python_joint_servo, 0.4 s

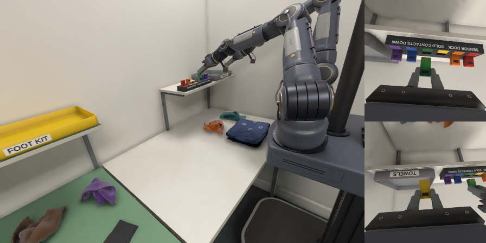R joints -3 9 -9 106 -11 9 -10, 577 -289 431, 81 6 -58, -7 100 0, 27. L joints -70 66 -63 73 10 23 32, 653 -91 416, 84 0 -55, 0 100 0, 27. Torso joints 552. Base. Camera -5 784 563, 65 -65 -41, -73 -67 -9
right.servo_j([-0.048, 0.157, -0.165, 1.854, -0.193, 0.162, -0.180])
right.gripper.move(0.027)
left.servo_j([-1.217, 1.158, -1.098, 1.276, 0.179, 0.406, 0.567])
left.gripper.move(0.027)
torso.move(0.552)
base.move(0.000, 0.000, 0.000)

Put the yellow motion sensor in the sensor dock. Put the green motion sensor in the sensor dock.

right.servo_j([-0.049, 0.156, -0.165, 1.854, -0.193, 0.164, -0.180])
right.gripper.move(0.001)
left.servo_j([-1.153, 1.192, -1.073, 1.216, 0.184, 0.394, 0.562])
left.gripper.move(0.000)
